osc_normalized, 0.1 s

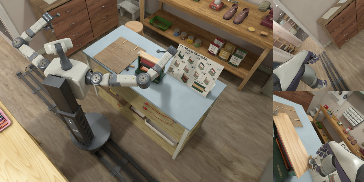R 505 -667 1071, 0 0 -100, 98 19 0, 36, tips 14 25 123, 21 76 125, 4 75 126, -13 76 122, -28 78 109. L 525 475 1116, -1 2 -100, -48 -88 -1, 74, tips 15 -2 124, 21 -91 125, 4 -91 125, -12 -91 122, -28 -93 108. Base. Camera -733 -769 2293, 56 17 -81, 29 -96 0

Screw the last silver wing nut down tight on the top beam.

[-0.008, 0.049, 0.000, 0.001, 0.001, -0.017, 0.11, -0.001, -0.008, 0.000, 0.000, 0.000, 0.000, 0.000, 0.000, 0.000, 0.000, 0.000, 0.000, 0.000, 0.000, 0.000, 0.000, 0.000, 0.000, 0.000, 0.000, 0.000, -0.55, 0.000, 0.000, 0.000, 0.000, 0.000, 0.000, 0.000, 0.000, 0.000, 0.000, 0.000, 0.000, 0.000, 0.000, 0.000, 0.000, 0.000, 0.000]
